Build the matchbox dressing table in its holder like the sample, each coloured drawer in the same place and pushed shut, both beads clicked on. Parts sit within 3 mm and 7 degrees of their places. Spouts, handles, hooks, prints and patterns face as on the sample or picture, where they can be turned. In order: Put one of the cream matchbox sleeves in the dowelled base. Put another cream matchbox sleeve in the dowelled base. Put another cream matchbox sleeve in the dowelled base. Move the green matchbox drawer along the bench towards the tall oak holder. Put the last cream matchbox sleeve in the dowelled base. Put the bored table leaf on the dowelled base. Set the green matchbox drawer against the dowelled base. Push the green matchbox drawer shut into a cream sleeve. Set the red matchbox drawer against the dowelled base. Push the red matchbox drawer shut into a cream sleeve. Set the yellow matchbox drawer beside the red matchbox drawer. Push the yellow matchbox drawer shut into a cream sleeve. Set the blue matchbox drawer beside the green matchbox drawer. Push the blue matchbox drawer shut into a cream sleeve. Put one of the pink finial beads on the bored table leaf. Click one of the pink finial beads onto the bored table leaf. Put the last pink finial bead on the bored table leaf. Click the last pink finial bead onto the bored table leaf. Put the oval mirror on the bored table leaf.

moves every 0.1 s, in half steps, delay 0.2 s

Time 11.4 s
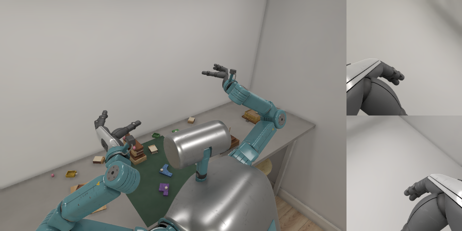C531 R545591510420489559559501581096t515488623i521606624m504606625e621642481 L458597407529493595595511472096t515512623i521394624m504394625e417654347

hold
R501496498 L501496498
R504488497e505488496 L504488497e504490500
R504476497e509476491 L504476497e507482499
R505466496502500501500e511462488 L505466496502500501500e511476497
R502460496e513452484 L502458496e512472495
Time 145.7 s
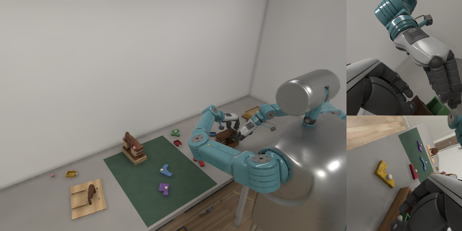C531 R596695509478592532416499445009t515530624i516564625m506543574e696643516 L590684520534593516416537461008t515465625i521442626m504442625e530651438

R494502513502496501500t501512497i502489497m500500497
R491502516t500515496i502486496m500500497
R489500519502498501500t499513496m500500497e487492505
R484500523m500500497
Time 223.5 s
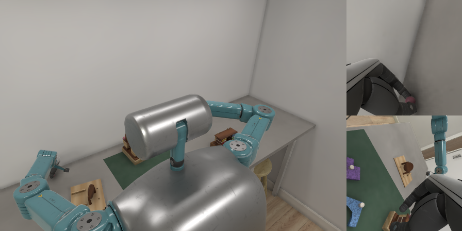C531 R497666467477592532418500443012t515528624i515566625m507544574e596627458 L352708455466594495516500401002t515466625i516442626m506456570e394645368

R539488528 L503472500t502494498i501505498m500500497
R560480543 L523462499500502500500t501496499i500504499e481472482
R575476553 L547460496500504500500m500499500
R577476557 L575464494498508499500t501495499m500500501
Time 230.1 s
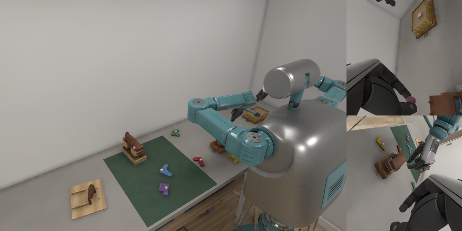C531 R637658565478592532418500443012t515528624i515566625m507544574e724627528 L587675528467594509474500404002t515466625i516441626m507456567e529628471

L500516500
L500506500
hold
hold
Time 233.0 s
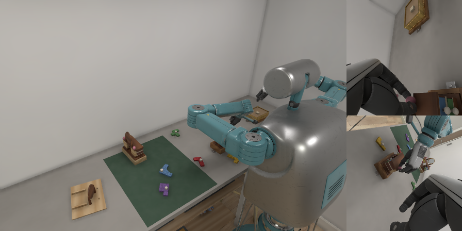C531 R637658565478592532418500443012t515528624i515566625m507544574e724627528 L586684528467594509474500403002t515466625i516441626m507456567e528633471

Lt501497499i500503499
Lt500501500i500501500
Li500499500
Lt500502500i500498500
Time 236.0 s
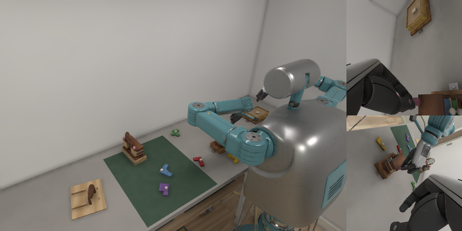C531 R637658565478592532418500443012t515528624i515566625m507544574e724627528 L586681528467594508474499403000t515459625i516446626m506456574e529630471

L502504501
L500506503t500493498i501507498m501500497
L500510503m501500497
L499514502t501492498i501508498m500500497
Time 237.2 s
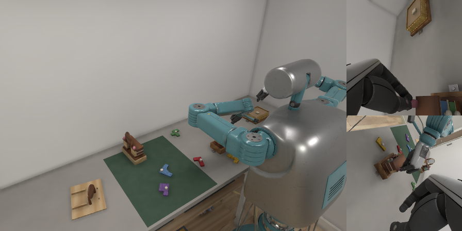C531 R637658565477592532418500443012t515528624i515566625m507544574e724627528 L587682529467594510474501403000t509456624i516447626m506456567e529631471

hold
hold
L494520498t509492498i502510496
L495510497
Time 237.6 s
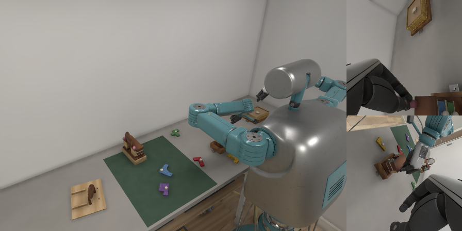C531 R637658565477592532418500443012t515528624i515566625m507544574e724627528 L587683529467594510474501403000t507455624i516447626m506456567e529632471

L497502498
L498494499t508490497i502510496m500500499
L498494499t507492498i501508497m500500498
Lt507493497i501508497
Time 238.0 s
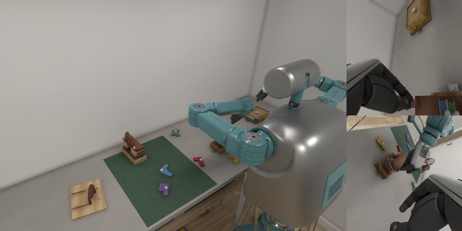C531 R637658565478592532418500443012t515528624i515566625m507544574e724627528 L587682529467594509475500403000t509455624i517449625m506456567e529631471

hold
Lt506492497i501510497
Lt506490497i501510496m500500499
Lt506492498i501508497m500500501
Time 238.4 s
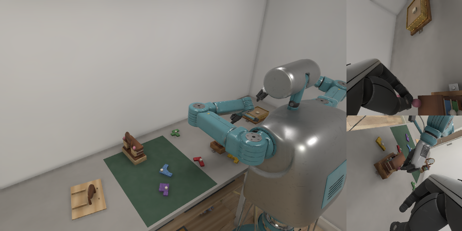C531 R637658565477592532418500443012t515528624i515566625m507544574e724627528 L587681529467594508475500403000t510455623i517449625m507456565e529631471

Lt506501500i500499499m500501504
Lt506511501i498489501m500501507
Lt506514501i498486501m500501507
Lm500500506
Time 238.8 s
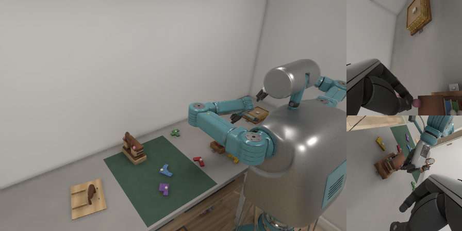C531 R637658565478592532418500443012t515528624i515566625m507544574e724627528 L587681529467594508475500403000t510457624i517449625m507456567e529631471

Lt501507500m500500502
Lm500499501
hold
hold
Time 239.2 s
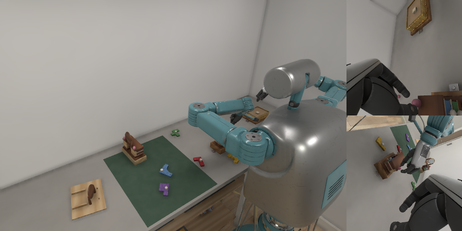C531 R637658565478592532418500443012t515528624i515566625m507544574e724627528 L587681529467594508475500403008t515470625i515436626m507457574e529631471

hold
L500504500
L500508500
L498510499
L500510497
L500512497
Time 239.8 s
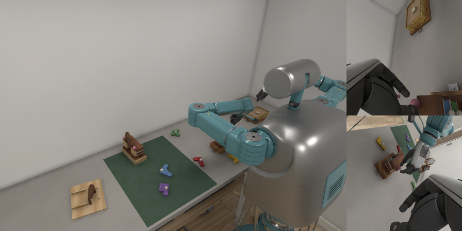C531 R637658565478592532418500443012t515528624i515566625m507544574e724627528 L587682529467594508475500403009t515470624i515436626m507456574e529631471

L501512498
L500510500
hold
hold
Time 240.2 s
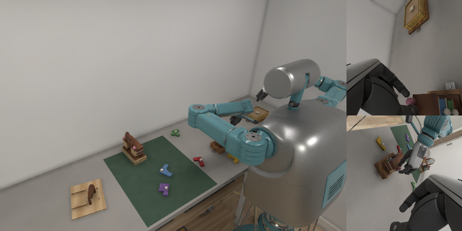C531 R637658565478592532418500443012t515528624i515566625m507544574e724627528 L587685528467594508475500403009t515470624i515436626m507456574e529633471

hold
Lt500495500i501507500
hold
Lt500495500i501507499
Li500508499
Lt500496499i500506498
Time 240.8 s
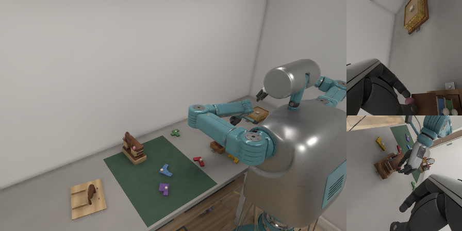C531 R637658565478592532418500443012t515528624i515566625m507544574e724627528 L587685528467594508475500403004t515467625i516441626m507456574e529633471

Li501506498m500500497
Lt501495498
Lt501496499m500500497
Li501504499m500500497
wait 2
L500496500
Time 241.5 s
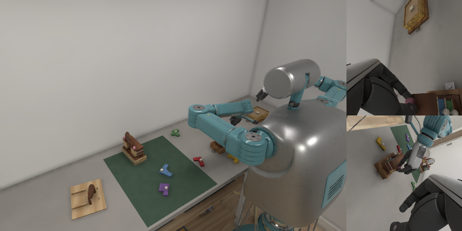C531 R637658565478592532418500443012t515528624i515566625m507544574e724627528 L587685528467594508475500403003t515467625i516442626m507456570e529633471

L500494500
L500494500
hold
hold
hold
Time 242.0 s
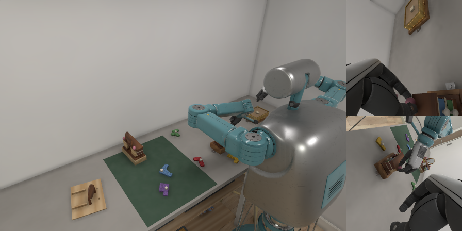C531 R637658565478592532418500443012t515528624i515566625m507544574e724627528 L587684528467594508475500403003t515467625i516442626m507456569e529633471

L500502500
L500506500
L500506500
hold
hold
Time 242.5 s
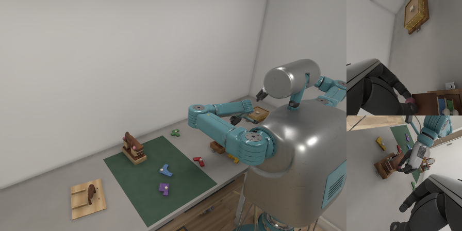C531 R637658565478592532418500443012t515528624i515566625m507544574e724627528 L587685528467594508475500403003t515467625i516442626m507456569e529633471

Lt500497499i500503499m500500499
Lt500499500i500501500
Lt500501500i500499500m500500501
Lt500502500i500499500m500500501
Lt500502500i500498500
Lt500503500i500498500
Lt500506500i499494500
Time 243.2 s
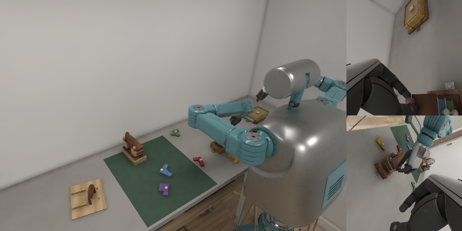C531 R637658565478592532418500443012t515528624i515566625m507544574e724627528 L587685528467594508475500403005t515469625i516441626m507456570e529633471

Lm500500502
hold
Lt500499500
Lt500497500i500500499m500500502
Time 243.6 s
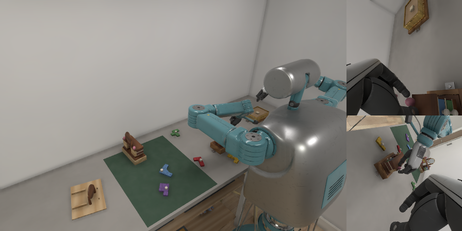C531 R637658565478592532418500443012t515528624i515566625m507544574e724627528 L587685528467594508475500403014t515474625i515435626m507456571e529633471

hold
hold
Lt500498500m499500502
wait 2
R479510502500506500500 L498480499t501499499
R454520502500516500500 L492462494501500498500e487474494
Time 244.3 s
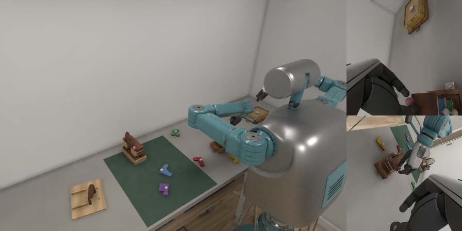C531 R637658565478592532418500443012t515528624i515566625m507544574e724627528 L587685528467594508475500403010t515471625i516435625m506456574e529633471

R429532504498524499500 L464462482505500493500t500501500e457478470
R412538507498530499500 L435474467508500489500e424492442
R401542509498532499500 L413484456510500485500e406506414
R397546508499534502500 L404490452510500482500e405512394
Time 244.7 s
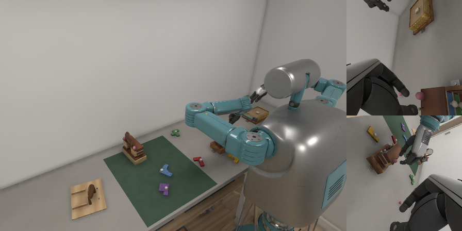C531 R627663566482592534411500454012t515528624i515566625m507544574e720627532 L582679526469595510475503403010t515470624i516435625m506456574e525630469

R395546507499536502500 L402492448510500482500e410514378
R395546507500536500500 L402494448512500484500e422514367
R393546510500536500500 L401494450511498484500e435510359
R393546510499536502500 L399494449511498484500e451506351
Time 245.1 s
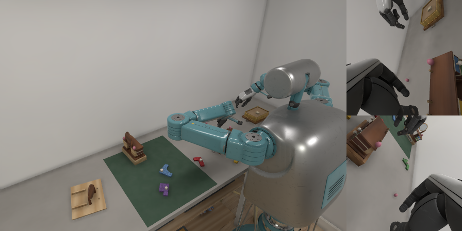C531 R606673568491593536403500477012t515528624i515566625m507544574e705629543 L563676516481597518475513404011t515471625i516435625m506456574e506632448

R395548510499536502500 L400494447511498484500e468502348
R395546510500536500500 L400492447511500484500
R395546510500536500500 L402492448511500484500
R397546511500536500500 L404494452511498484500
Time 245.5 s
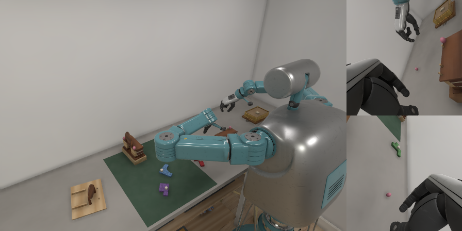C531 R584682570500593536400500502012t515528624i515566625m507544574e683633551 L543675506492596526478524405011t515471625i516435625m506456574e495633417

R408542509499534502500 L415496457510498485500
R421536508500528503500 L426496463508500489500
R441526507502522501500 L445496471507500490500
R457520506500516500500 L461496480505500493500
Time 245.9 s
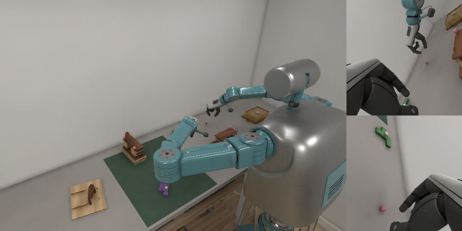C531 R564691571508594533403500526012t515528624i515566625m507544574e659639551 L525674496503594534482534408011t515471625i516435625m506456574e496632391

R478512504 L478498489502500497500
R493504503
hold
hold
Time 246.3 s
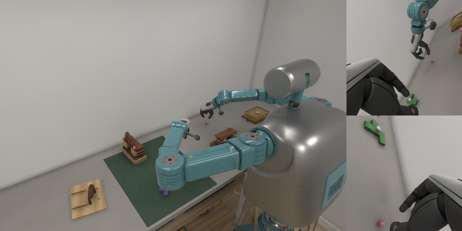C531 R557695572511594532406499535012t515528624i515566625m507544574e647642548 L518673493507593537484538409011t515471625i516435625m506456574e499631382

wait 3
L501502498
R500500503
L500502500
hold
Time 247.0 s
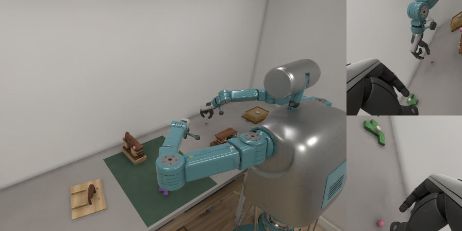C531 R557695572511594533406499535012t515528624i515566625m507544574e647642548 L518673493507593537483537409011t515471625i516435625m506456574e499631382

hold
hold
R504516505
R506532512500502500500
R508540513
